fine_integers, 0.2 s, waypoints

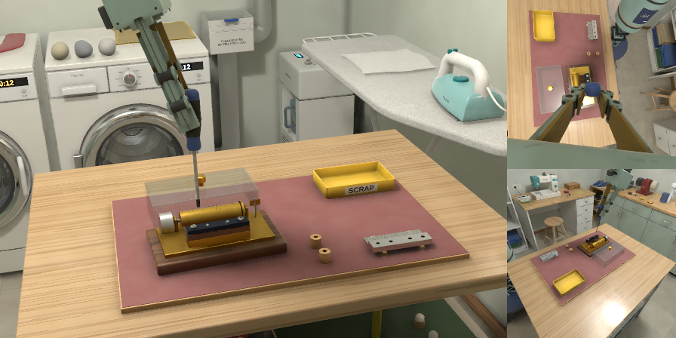R 662 -494 273, -30 19 -93, 20 97 13, 32. Camera 755 580 652, -17 -90 -41, -98 20 -3
66156,-49445,27255,-2554,-27948,-2275,3176

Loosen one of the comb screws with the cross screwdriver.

67579,-47271,26555,-3315,-27986,-757,87
